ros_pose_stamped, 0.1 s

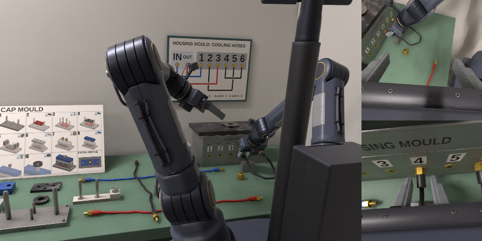R 577 -223 62, 66 -1 -75, 0 -100 1, 30. L 355 39 319, 15 -81 -56, -98 -20 3, 110. Base. Camera -525 389 526, 93 -26 -25, -26 -97 4
right_pose: {position: {x: 0.5767, y: -0.2235, z: 0.0621}, orientation: {x: 0.937, y: -0.001, z: 0.350, w: 0.004}}
right_gripper: {position: 0.0305}
left_pose: {position: {x: 0.3554, y: 0.0388, z: 0.3187}, orientation: {x: 0.689, y: -0.555, z: 0.353, w: 0.305}}
left_gripper: {position: 0.1100}
base: {forward: 0.0000, left: 0.0000, turn_left: 0.000}

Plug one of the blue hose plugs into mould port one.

right_pose: {position: {x: 0.5743, y: -0.2231, z: 0.0662}, orientation: {x: 0.936, y: -0.001, z: 0.351, w: 0.004}}
left_pose: {position: {x: 0.3553, y: 0.0386, z: 0.3191}, orientation: {x: 0.688, y: -0.555, z: 0.353, w: 0.305}}
left_gripper: {position: 0.0700}
base: {forward: 0.0003, left: 0.0000, turn_left: 0.000}
